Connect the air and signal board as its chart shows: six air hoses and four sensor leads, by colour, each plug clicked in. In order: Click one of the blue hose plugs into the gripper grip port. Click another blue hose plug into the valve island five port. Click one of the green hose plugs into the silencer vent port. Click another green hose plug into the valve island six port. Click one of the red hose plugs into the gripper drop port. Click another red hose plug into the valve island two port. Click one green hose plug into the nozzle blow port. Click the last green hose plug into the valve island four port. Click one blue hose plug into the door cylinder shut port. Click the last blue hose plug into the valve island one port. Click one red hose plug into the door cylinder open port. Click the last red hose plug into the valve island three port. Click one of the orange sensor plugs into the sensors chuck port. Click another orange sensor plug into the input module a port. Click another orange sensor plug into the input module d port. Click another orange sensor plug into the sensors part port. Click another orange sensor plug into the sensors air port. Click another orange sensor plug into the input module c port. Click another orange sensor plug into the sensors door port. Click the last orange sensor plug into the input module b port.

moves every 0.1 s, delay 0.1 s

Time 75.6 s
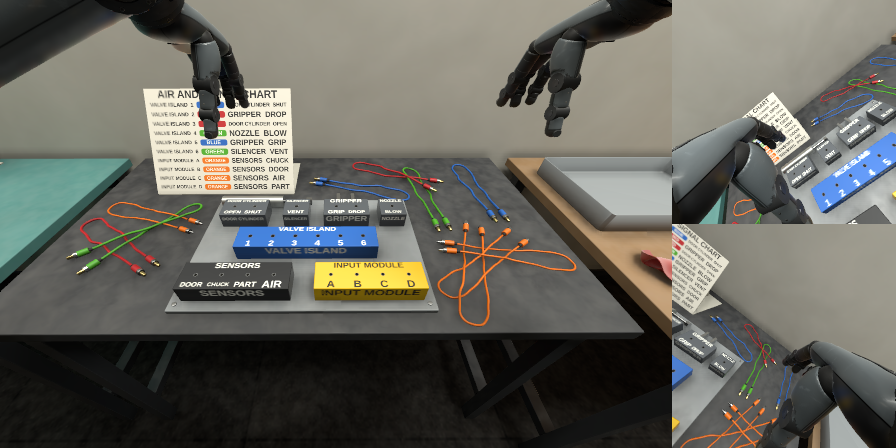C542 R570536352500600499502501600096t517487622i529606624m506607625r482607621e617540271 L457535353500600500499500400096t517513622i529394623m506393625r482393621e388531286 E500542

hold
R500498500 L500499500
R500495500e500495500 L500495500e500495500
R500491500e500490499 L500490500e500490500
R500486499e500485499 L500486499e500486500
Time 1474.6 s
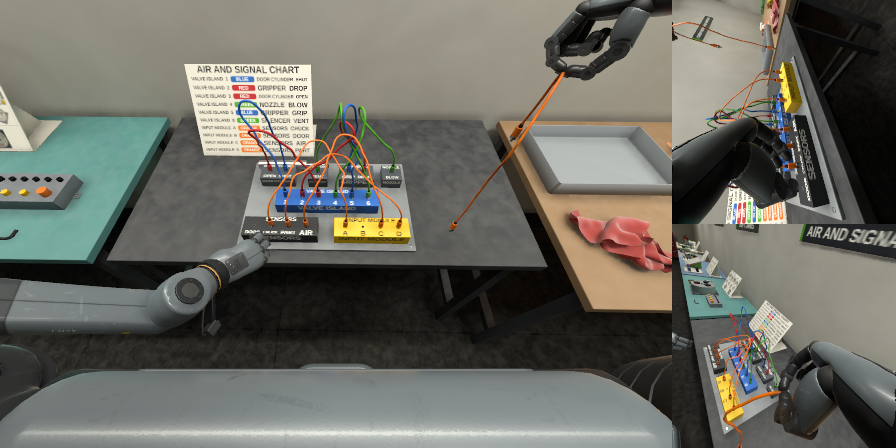C557 R587558358472594480443500582000t517537608i524551609m506545563r486542556e619523261 L445646326472573562411505454025t517474623i525433625m506433625r486432621e373551267 E500557

hold
hold
hold
hold
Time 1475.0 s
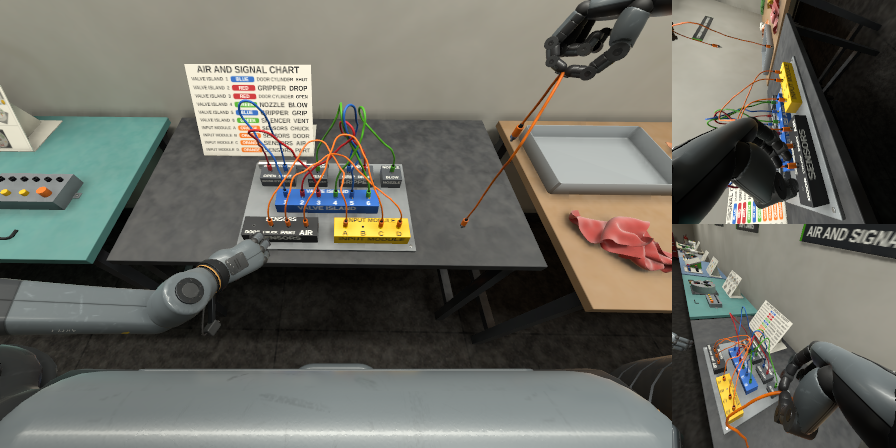C557 R587558358472594480443500582000t517537608i524551609m506545563r486542556e619523261 L445646326472573562411505454025t517474623i525433625m506433625r486432621e373551267 E500557

hold
hold
hold
hold
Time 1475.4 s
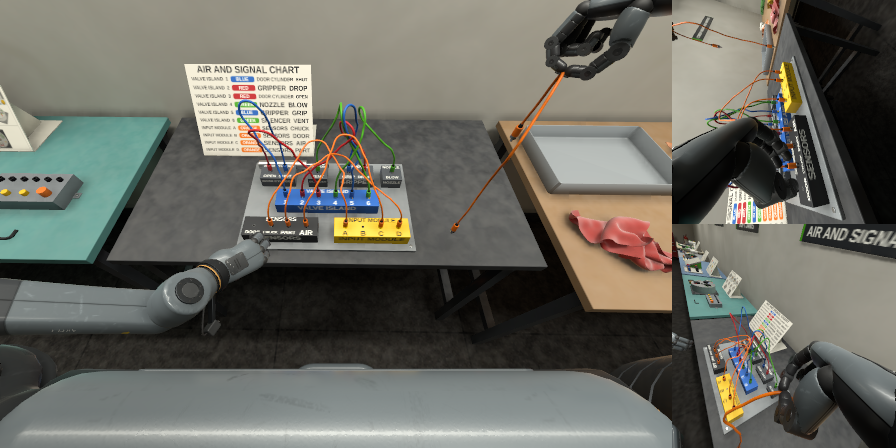C557 R587558358472594480443500582000t517537608i524551609m506545563r486542556e619523261 L445646326472573562411505454025t517474623i525433625m506433625r486432621e373551267 E500557

hold
hold
hold
hold
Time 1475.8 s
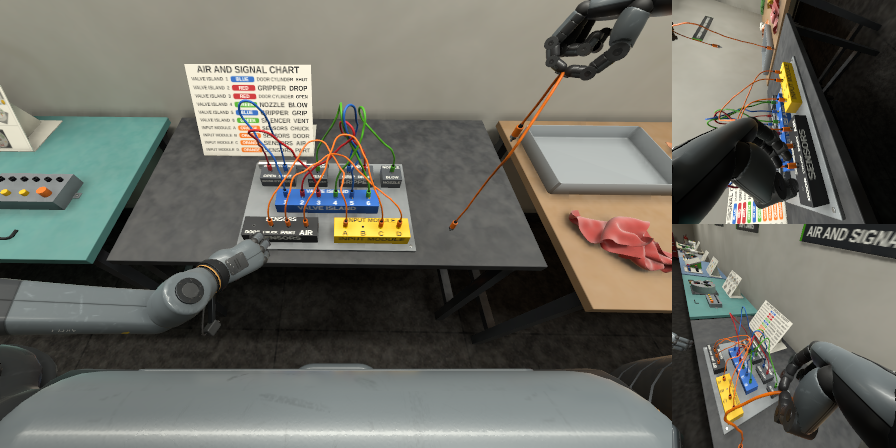C557 R587558358472594480443500582000t517537608i524551609m506545563r486542556e619523261 L445646326472573562411505454025t517474623i525433625m506433625r486432621e373551267 E500557

hold
hold
hold
hold
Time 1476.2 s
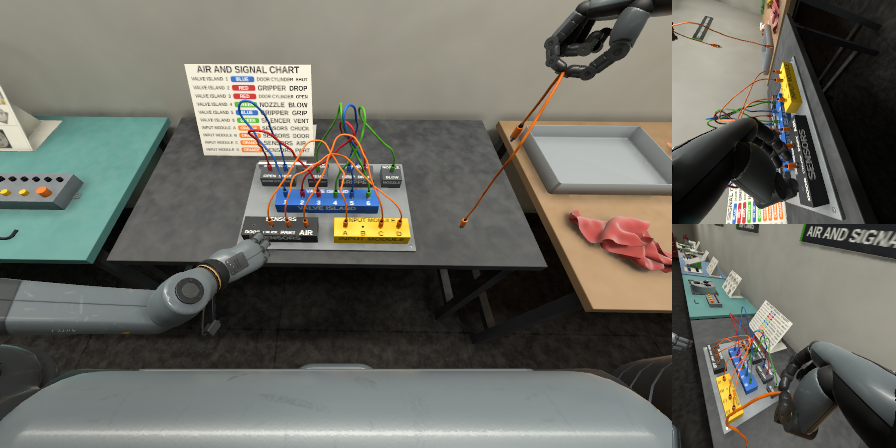C557 R587558358472594480443500582000t517537608i524551609m506545563r486542556e619523261 L445646326472573562411505454025t517474623i525433625m506433625r486432621e373551267 E500557

hold
hold
hold
hold
